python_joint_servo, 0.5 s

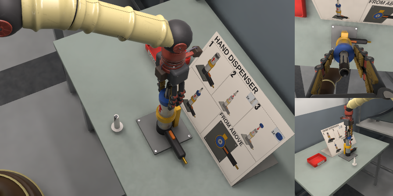R joints 38 49 14 56 0 60 158, 643 -474 996, 0 0 -100, -27 -96 1, 56. Torso joints 304. Camera 96 -819 2041, 41 32 -86, 65 -76 2
arm.servo_j([0.656, 0.859, 0.243, 0.982, -0.006, 1.052, 2.764])
arm.gripper.move(0.056)
torso.move(0.304)

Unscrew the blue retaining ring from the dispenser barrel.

arm.servo_j([0.655, 0.858, 0.247, 0.981, -0.005, 1.047, 1.893])
arm.gripper.move(0.047)
